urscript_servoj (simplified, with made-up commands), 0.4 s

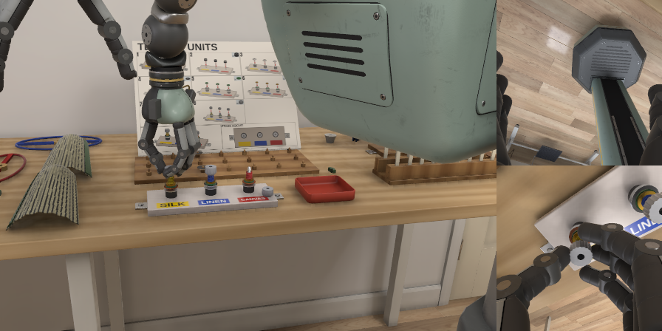R joints 113 -7 -136 87 -41 26 -32, 528 36 75, -1 1 -100, -79 -61 0, 16, tips 0 -16 144, 23 8 144, 0 18 147, -23 6 144. L joints 147 53 -123 140 -75 32 -99, 360 245 282, 0 0 -100, 0 -100 0, 126, tips 0 76 145, 23 -74 147, 0 -74 147, -23 -74 147. Torso joints 707. Base. Camera -178 380 356, 76 -56 -34, -59 -81 2
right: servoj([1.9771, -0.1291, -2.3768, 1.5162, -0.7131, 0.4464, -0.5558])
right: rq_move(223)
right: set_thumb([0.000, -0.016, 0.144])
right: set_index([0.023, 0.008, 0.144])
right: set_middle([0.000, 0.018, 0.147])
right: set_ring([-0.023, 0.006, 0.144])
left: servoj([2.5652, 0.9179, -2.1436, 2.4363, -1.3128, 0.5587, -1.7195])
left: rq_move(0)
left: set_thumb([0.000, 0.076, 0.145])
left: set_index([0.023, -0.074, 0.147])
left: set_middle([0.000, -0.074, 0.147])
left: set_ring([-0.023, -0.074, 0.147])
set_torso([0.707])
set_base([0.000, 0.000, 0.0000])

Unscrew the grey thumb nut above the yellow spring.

right: servoj([1.9816, -0.1294, -2.3827, 1.5214, -0.7064, 0.4476, -1.4723])
right: rq_move(252)
right: set_thumb([0.000, -0.004, 0.139])
right: set_index([0.023, 0.009, 0.144])
right: set_middle([0.000, 0.005, 0.143])
right: set_ring([-0.023, 0.006, 0.143])
left: servoj([2.5650, 0.9165, -2.1432, 2.4358, -1.3123, 0.5590, -1.7187])
set_base([0.000, 0.000, -0.0003])
